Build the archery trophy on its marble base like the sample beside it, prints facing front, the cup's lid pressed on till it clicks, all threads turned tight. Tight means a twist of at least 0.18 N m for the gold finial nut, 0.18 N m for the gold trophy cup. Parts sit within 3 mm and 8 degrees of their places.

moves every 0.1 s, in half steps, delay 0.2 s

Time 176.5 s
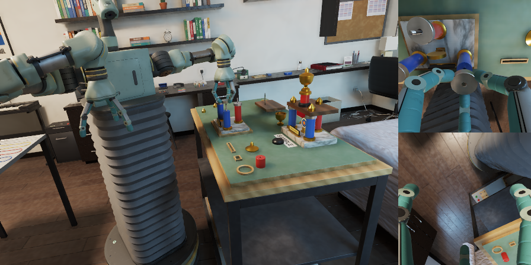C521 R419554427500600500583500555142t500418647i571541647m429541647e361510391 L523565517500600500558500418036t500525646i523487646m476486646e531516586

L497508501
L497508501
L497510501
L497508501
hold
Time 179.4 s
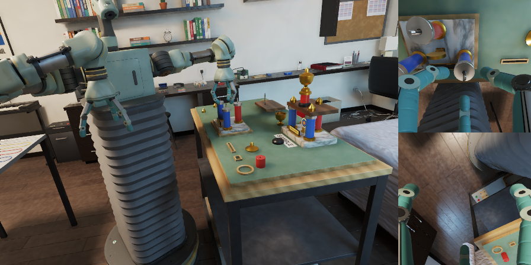C521 R419554427500600500583500555142t500418647i571541647m429541647e361510391 L523565517500600500558500418055t500535646i530483646m469482646e531516586

L512486513500504500500t500509500i508495500m492496500
L528476527500506500500t500518500i516491500m485491500
L553474552498510499500t500525500i522487500m479488500
L571482569500514500500t500527500i524486500m476486500
L587490583500516500500t500529500i525486500m475486500e463544555
L593496590501518498500t500522500i521488500m479488500e464542546
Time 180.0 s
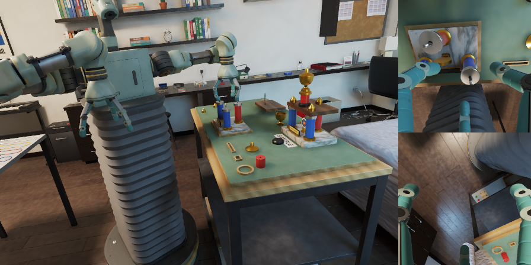C521 R419554427500600500583500555142t500418647i571541647m429541647e361510391 L530562524500600499554500416101t500560647i550471647m450471647e527520592

L595504590501518498500t500514500
L593510590501520498500
L593522590503520499500t500501500
L592532587503520499500
L592540587501518498500
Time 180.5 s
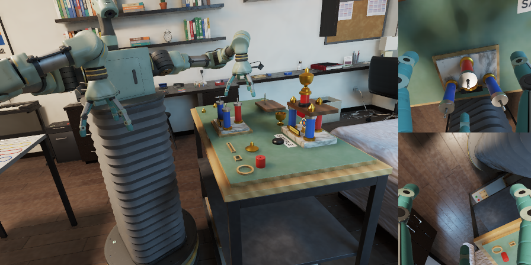C521 R419554427500600500583500555142t500418647i571541647m429541647e361510391 L550564542500600499542500409142t500583647i571459647m429459647e520527602

L590544584501518498500
L588546586501518498500
L589546584501518498500
L589546584501518498500e510502489
L589546582501518498500
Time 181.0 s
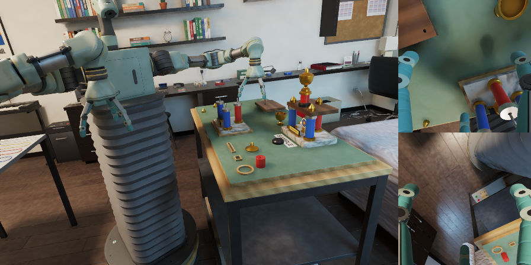C521 R419554427500600500583500555142t500418647i571541647m429541647e361510391 L570573560499600500530500405142t500582647i571459647m429459647e517526605

L587546581501518498500
L585544580501516498500
L577542575501516498500
L569536568501514498500
L555528554501510496500
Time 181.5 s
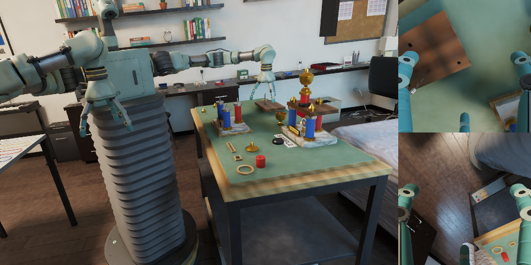C521 R419553427500600500583500555142t500418647i571541647m429541647e361510391 L589584577499600499518500402142t500582647i571459647m429459647e522525600

L541518540501508496500
L523508524
L508502512
hold
hold
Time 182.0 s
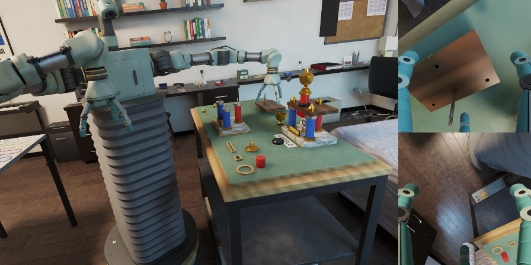C521 R419554427500600500583500555142t500418647i571541647m429541647e360510391 L597589585500600500512500401142t500582647i571459647m429459647e527522593

hold
hold
hold
L496494499
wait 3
L496512500
L495528502
L495542502
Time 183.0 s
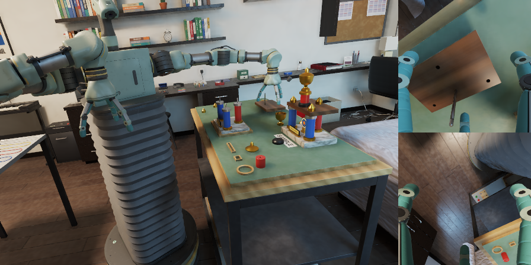C521 R419554427500600500583500555142t500418647i571541647m429541647e360510391 L597588584500600500512500401142t500582647i571459647m429459647e527522593

L495544502
L496536500
L496526500
L496512500
L496504500
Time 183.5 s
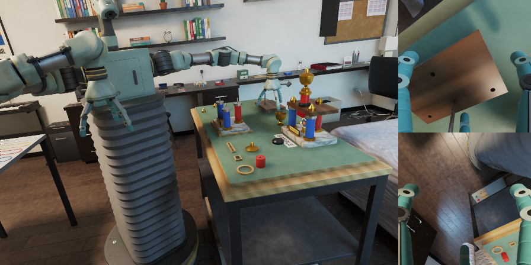C521 R419554427500600500583500555142t500418647i571541647m429541647e360510391 L597597585500600500512500401142t500582647i571459647m429459647e528522591

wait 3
Lt500495500i495503500m505502500
hold
Lt500495500
Lt500497500i496502500m503502500
Lt500497500i496502500m503502500
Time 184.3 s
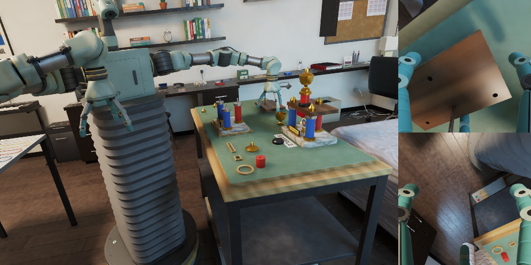C521 R419554427500600500583500555142t500418647i571541647m429541647e360510391 L597599585500600500512500401137t500577647i566462647m434461647e529522591

Lt500497500i496502500m503502500
Lt500497500i501499500m499499500
Lt500497500i501499500
Lt500497500m499499500
hold
Lt500498500
Lt500498500
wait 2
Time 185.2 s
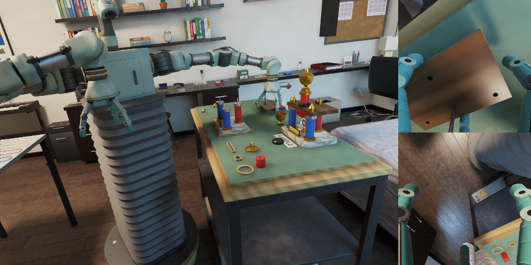C521 R419554427500600500583500555142t500418647i571541647m429541647e360510391 L597599585500600500512500401132t500569647i565462647m434461647e529522591

Lt500501500
Lt500498501i492505502m508505502
Lt500501500i497502500m503502500
Lt500499500i500499500m499500500
Lt500500499i501498500
hold
Lt500499499m500499500
Lt500499500
hold
Lt500499500
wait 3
Lt500498501i491505502m509505502
Lt500488502i478513504m522513504
Lt500501500i501500500m499500500
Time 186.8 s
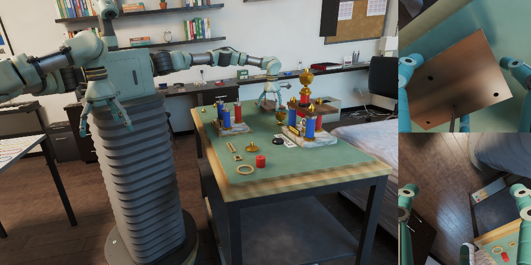C521 R419554427500600500583500555142t500418647i571541647m429541647e360510391 L597599585500600500512500401129t500566647i565463647m434462647e529522591

Lt500505500i499499500m501499500
Lt500496501i486506502m514506503
Lt500484501i472514502m528515503
Lt500477500i466518501m535519502
hold
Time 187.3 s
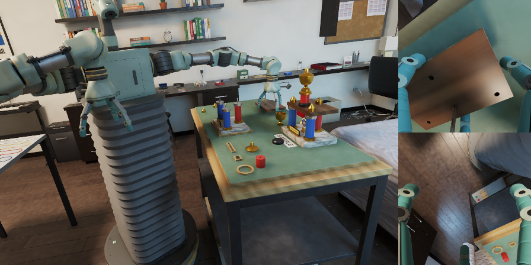C521 R419554427500600500583500555142t500418647i571541647m429541647e360510391 L597599585500600500512500401123t500564648i563466647m436465648e529522591

Li467516501m534516501
Li466516501m534514501
Lt500483500
Li465515501m534513501
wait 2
L494472498
L491450490i465514501m535512501
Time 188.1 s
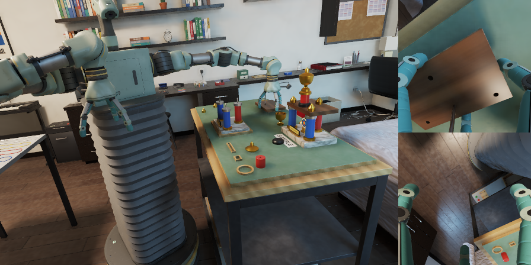C521 R419554427500600500583500555142t500418647i571541647m429541647e360510391 L597599585500600500512500401119t500561648i563467647m437467648e529522591

L478432462
L462428430500500500500
L448432404
L442436391i464514501m535511501
L440440386
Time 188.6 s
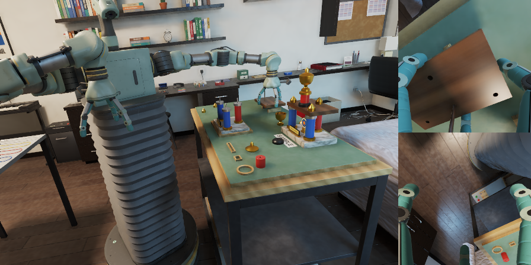C521 R419553427500600500583500555142t500418647i571541647m429541647e360510391 L594589578500600500512500401119t500561648i563467647m437467648e525523596

L438444384
L438446384i463513501m535511501
L438446384
L438446384
L438444384
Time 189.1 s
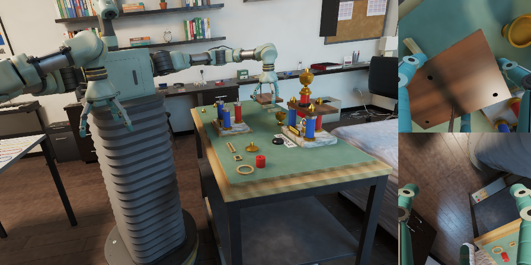C521 R419554427500600500583500555142t500418647i571541647m429541647e360510391 L582578554500600500512500401119t500560648i563467647m437466648e525521596

L438446384
L438446385t500485500i462513501m536511501
L440448391
L444450398
L453456412
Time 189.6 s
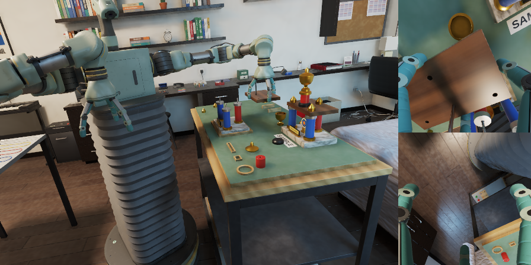C521 R419554427500600500583500555142t500418647i571541647m429541647e361510391 L569567530500600500512500401119t500560648i563466647m438466648e531517587

L462464430
L475476457t500486500i462512501m536510501
hold
hold
hold
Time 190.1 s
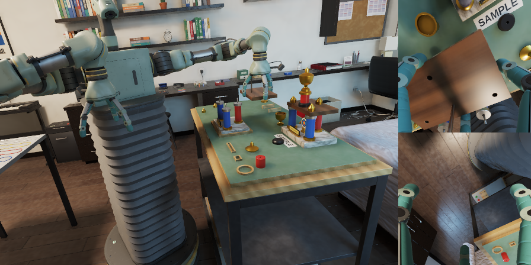C521 R419554427500600500583500555142t500418647i571541647m429541647e361510391 L561561514500600500512500401119t500560648i563466647m438466648e535514578

hold
Lt500487500i462511501
L497496501
hold
Lm536510501
Lt501488500
Li462511501
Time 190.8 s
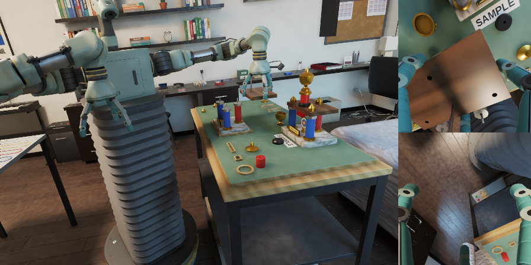C521 R419554427500600500583500555142t500418647i571541647m429541647e361510391 L561561514500600500512500401119t500560648i563466647m438465648e535514578

Lm536509501
L496496500i462510501
L490496503
L467498514t501489500
L440498525t501489500
L415500535t501489500
L406500540t501489500i461510500
L404500539t501489500
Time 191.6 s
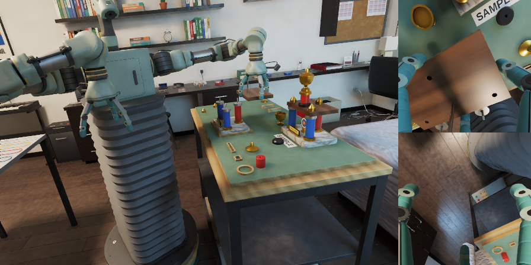C521 R419554427500600500583500555142t500418647i571541647m429541647e361510391 L554561517500600500512500401119t500560648i563465647m438465648e533516583

L407500538502498501500t501490500
L417500533t501490500m537508500
L430500528t501490500
L447498521t501490500
L460500515t501491500
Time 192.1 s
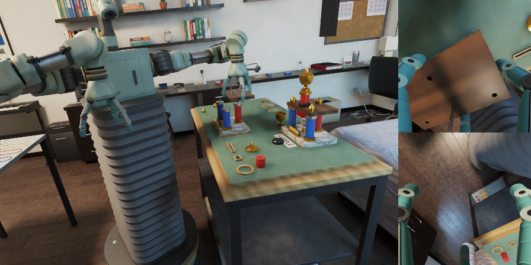C521 R419554427500600500583500555142t500418647i571541647m429541647e361510391 L536562524501600500513500401119t500559648i563465647m437465648e527518592

L475504510t501491500e496510505
L485508505t501491500
Lt501491500
L497500501t501491500i461510500m537507500
Lt501491500
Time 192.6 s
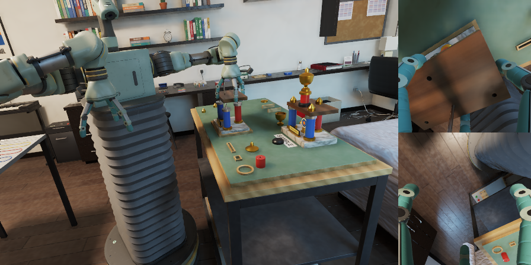C521 R419554427500600500583500555142t500418647i571541647m429541647e361511392 L531564527500600500513500401119t500559648i563465647m437465648e526520595

Lt501492500
Lt501492500
Lt501492500
L496498500t501492500
L496502499t501492500
L496506500t501492500i461509500
L497508501t501492500
L497508501t501492500m538507501
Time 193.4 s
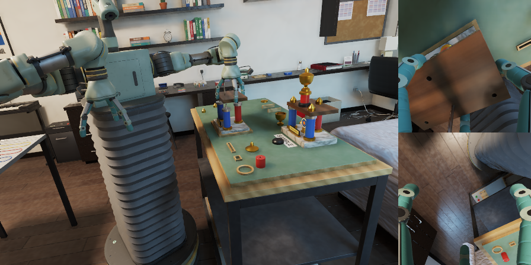C521 R419554427500600500583500555142t500418647i571541647m429541647e361511392 L531565526500600500513500401119t500559648i563465647m437465648e526520595

L497508501t501493500
L497510501t501493500
L497510501t501493500
L497508501t501493500i460509500
L497508501t501493500
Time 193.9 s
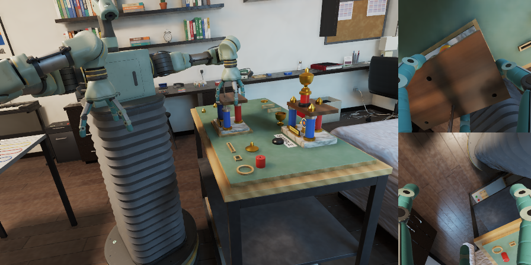C521 R419554427500600500583500555142t500418647i571541647m429541647e361511392 L531567526500600501512501401120t500559648i563464647m437465648e526521595

L497496501t501493500
Lt501493500
Lt501493500
L497496501t501493500
Lt501493500i460509500
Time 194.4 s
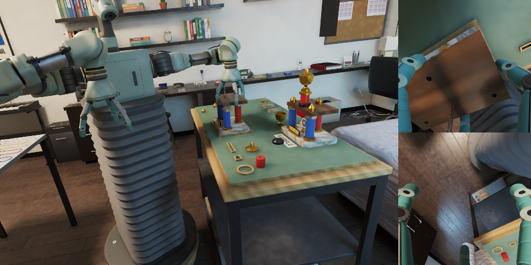C521 R419554427500600500583500555142t500418647i571541647m429541647e361511392 L531568526500600501513501401120t500559648i563464647m437464648e526521595

Lt501493500
Lt501493500
L496494500t501493500i460508500
L496490500t501493500
Lt501493500
Lt501493500m538508501
L497494501t501493500
Lt501493500
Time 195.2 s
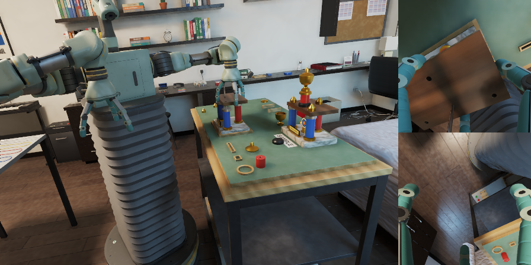C521 R419554427500600500583500555142t500418647i571541647m429541647e361511392 L531567526500600501513501401120t500559648i562464647m437464648e526521595

Lt501493500
Lt501493500
Lt501493500
Lt501493500
L496496500t501493500
L496500500t501493500
L496504500t501493500
L496508500t501493500
L497508501t501494500
L497510501t501493500
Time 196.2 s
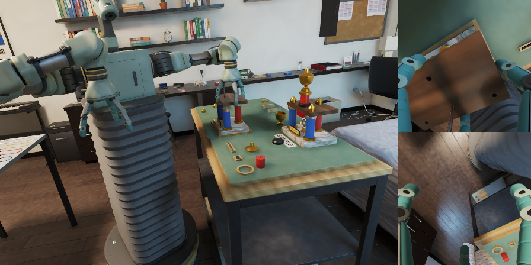C521 R419554427500600500583500555142t500418647i571541647m429541647e361511392 L531568526500600500513500401120t500559648i562464647m437464647e526521595

L497512501t501494500
L497494501t501494500
Lt501494500
Lt501494500
Lt501494500
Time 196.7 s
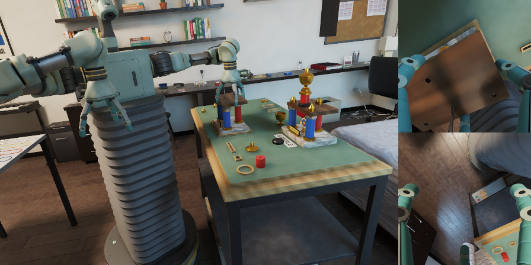C521 R419554427500600500583500555142t500418647i571541647m429541647e361511392 L531568526501600501512501401120t500559648i562464647m437464647e526520595

Lt501494500
Lt501494500
Lt501494500
L497492501t501494500
L497490501t501494500
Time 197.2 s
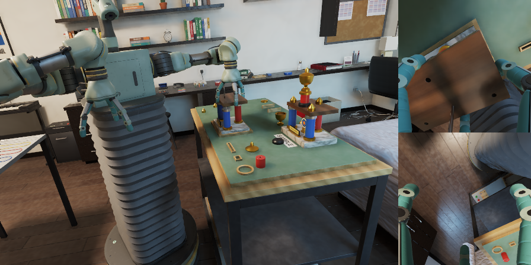C521 R419554427500600500583500555142t500418647i571541647m429541647e361511392 L531568526500600500512500401120t500559648i562464647m437464647e526521595

Lt501494500
Lt501494500
Lt501494500
Lt501494500
Lt501494500
Lt501494500
Lt501494500
L496496499t501494500
L496500499t501494500
L496504499t501494500
L497508501t501494500
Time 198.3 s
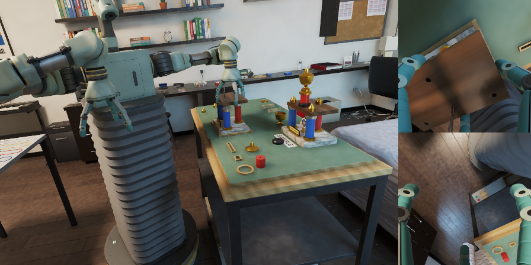C521 R419554427500600500583500555142t500418647i571541647m429541647e361511392 L531567526500600500513500401120t500559648i562464647m437464647e526520595

L497508501t501494500
L497508501t501494500
L497510501t501494500
L497510501t501494500
L497508501t501494500
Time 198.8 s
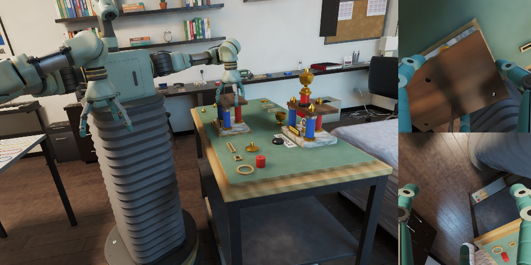C521 R419554427500600500583500555142t500418647i571541647m429541647e361511392 L531570526500600501512501401120t500558648i562464647m437464647e526521595

L496504500t501494500
Lt501494500
Lt501494500
Lt501494501
Lt501494501
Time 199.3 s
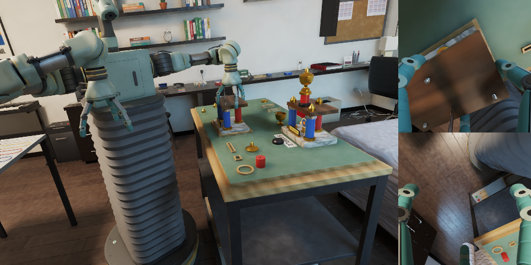C521 R419554427500600500583500555142t500418647i571541647m429541647e361511392 L531572526500600500512500401119t500558648i562464647m437464647e525521596

Lt501494500
L497498501t501497500i478507503m520507503
L497500501t500500499i498500501m502500501
Lt500501500i501499500m499499500
Lt500502500i502498500m498498500
L498496499t500504501i502498500m498498500
Lt500510501i505497500m496497500
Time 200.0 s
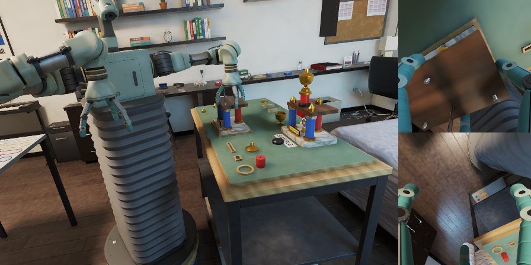C521 R419554427500600500583500555142t500418647i571541647m429541647e361511392 L531572526500600500513500401123t500560648i565463647m435464647e525521596

Lt500514500i505497500m496497500
L497496501t500515499
Li500500499
Lt500506499i499501500
hold
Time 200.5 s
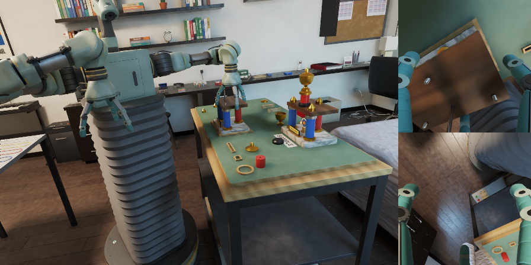C521 R419554427500600500583500555142t500418647i571541647m429541647e361511392 L531572526500600501513501401142t500576648i571459647m430460647e526521595

Lt500501499m501500499
hold
Re499500502 Le501488498
hold
Re499500502 Lm499500500e501480498
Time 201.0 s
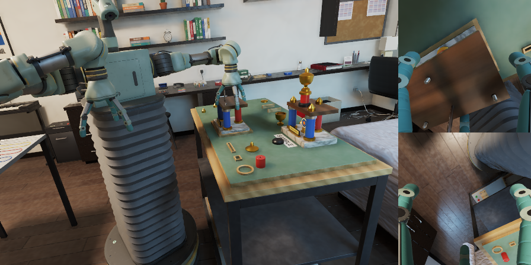C521 R419554427500600500583500555142t500418647i571541647m429541647e361511392 L531572526500600501513501401142t500580647i570460647m431460647e526521595

hold
Re499500502 Le501482498
hold
Le500480500
hold
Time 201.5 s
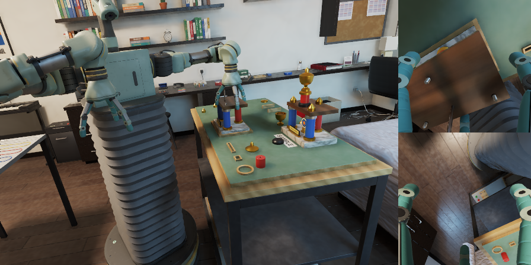C521 R419554427500600500583500555142t500418647i571541647m429541647e361510392 L531572526500600501513501401142t500580646i570460647m430460646e525517596

Le500478496
hold
Le500474496
hold
Le499470497
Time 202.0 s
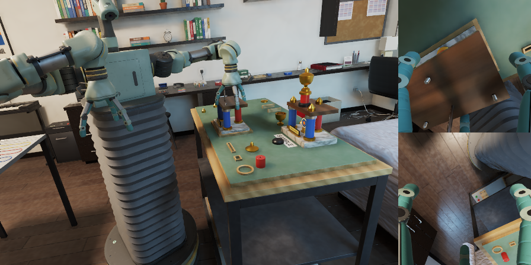C521 R419553427500600500583500555142t500418647i571541647m429541647e361510392 L531572526500600501513501401142t500580646i570460647m430460646e525514596

Le499468497
Le498458495
Le497452490
Le495448490
Le494442487
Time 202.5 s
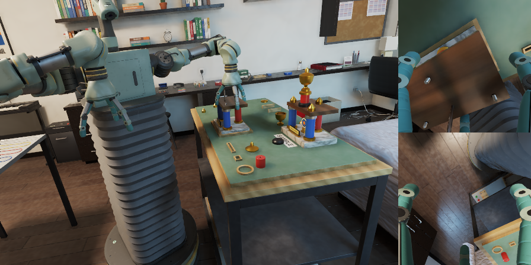C521 R419553427500600500583500555142t500418647i571541647m429541647e361510392 L531572526500600501513501401142t500580646i570460647m430460646e524507596

Le493438485
Le491428478
Le490426475
Le488422468
Le486420463
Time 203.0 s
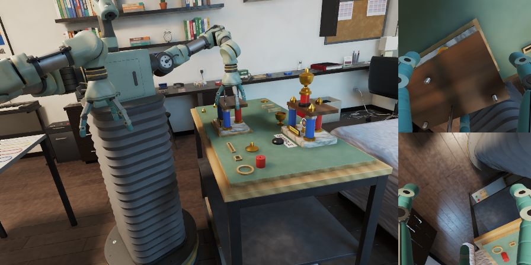C521 R419553427500600500583500555142t500418647i571541647m429541647e361510392 L531572526500600501513501401142t500580646i570460647m430460646e522491592

Le484418456
Le484420451
Le482422444
Le482426440
Le483434441
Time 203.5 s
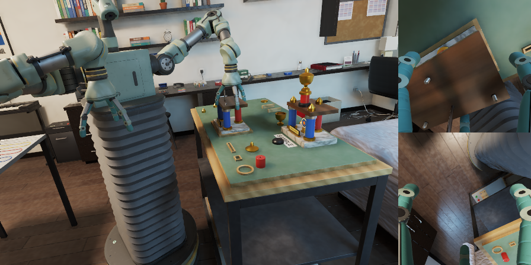C521 R419554427500600500583500555142t500418647i571541647m429541647e361510392 L531572526500600501513501401142t500580646i570460647m430460646e518474583

hold
hold
hold
hold
hold
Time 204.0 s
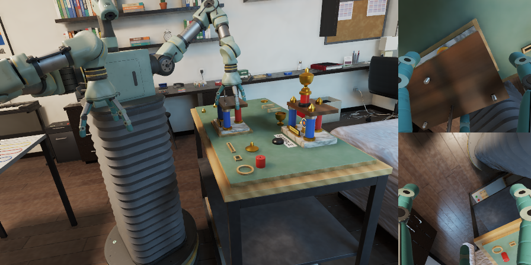C521 R419554427500600500583500555142t500418647i571541647m429541647e361510392 L531572526500600501513501401142t500580646i570460647m430460646e516465576

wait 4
L497494501
L497482501
L496466500
L491446501498500499500
L484432503
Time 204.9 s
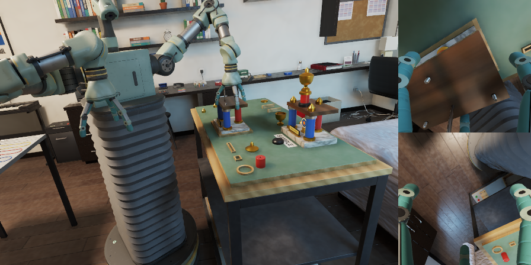C521 R419554427500600500583500555142t500418647i571541647m429541647e361510392 L531571526500600501513501401142t500580646i570460647m430460646e515464576

L471434509
L462446510
L467466509
hold
Le503504503
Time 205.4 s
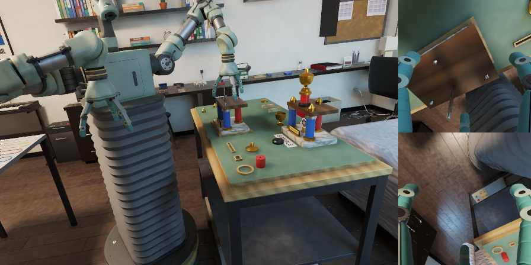C521 R419553427500600500583500555142t500418647i571541647m429541647e361510392 L527559527500600500513500401142t500580646i570460647m430460646e506458581

hold
hold
hold
B501501495
B505502482
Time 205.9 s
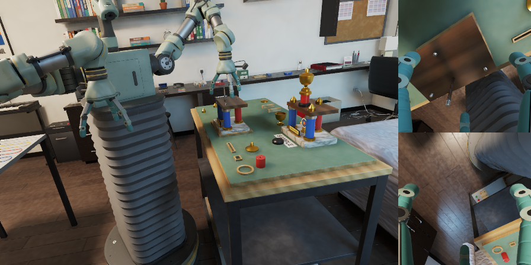C521 R419554427500600500583500555142t500418647i571541647m429541647e361510392 L526558527500600500513500401142t500580646i570460647m430460646e506459582

B511503463
B517504446
B520506437
B520506437
B517505446
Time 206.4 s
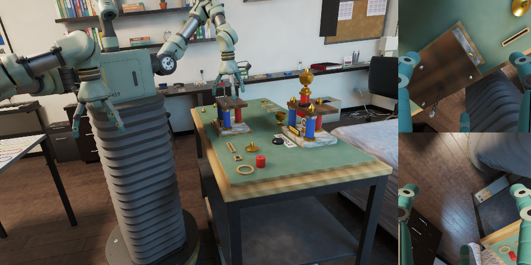C521 R412553423500600500589500546142t500418647i571541647m429541647e348510394 L529558511500600500502500400142t500580646i570460647m430460646e518459563

B511503461
B505502481
hold
hold
hold
